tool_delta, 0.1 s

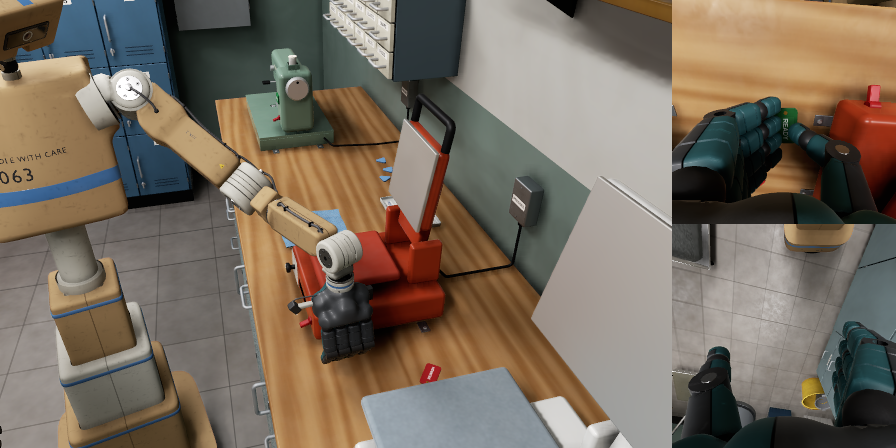R -658 788 501, 0 100 0, 90 0 44, 156, tips 0 -96 181, 43 93 184, 14 93 184, -14 93 184, -43 93 184. L 3 924 892, 1 100 -1, -32 2 95, 9, tips 0 20 180, 43 -15 184, 14 -15 184, -14 -15 184, -43 -15 184. Camera 1002, -1 55 83, 100 1 0

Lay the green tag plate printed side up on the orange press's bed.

R500500500500500500500 L484521457500500490491t500479490i500509496m500509496r500509496l500509496
